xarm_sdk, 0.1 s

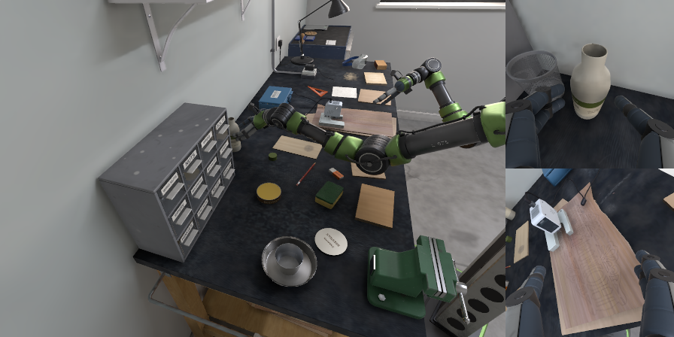R 579 -236 101, 55 40 -73, 13 -91 -39, 126, tips 0 -75 146, 12 74 147, -12 74 147. L 891 389 94, 67 52 -53, 61 -79 0, 72, tips 0 45 146, 12 -44 147, -12 -44 147. Camera 137 982 697, 57 -50 -65, -69 -73 -5
right.set_servo_cartesian([579.0, -236.5, 101.4, -151.9, -33.7, -8.2])
right.set_gripper_position(850)
right.move_thumb(0.0, -74.8, 145.6)
right.move_index(11.5, 73.6, 146.7)
right.move_middle(-11.5, 73.6, 146.7)
left.set_servo_cartesian([891.2, 388.7, 93.9, -180.0, -58.0, 37.8])
left.set_gripper_position(488)
left.move_thumb(0.0, 45.4, 145.6)
left.move_index(11.5, -44.1, 146.6)
left.move_middle(-11.5, -44.1, 146.6)

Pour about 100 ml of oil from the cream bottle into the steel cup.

right.set_servo_cartesian([578.8, -236.5, 101.3, -151.9, -33.7, -8.2])
left.set_servo_cartesian([909.0, 403.3, 78.4, -180.0, -58.0, 37.9])
left.set_gripper_position(451)
left.move_thumb(0.0, 41.5, 145.6)
left.move_index(11.5, -40.8, 146.7)
left.move_middle(-11.5, -40.7, 146.6)
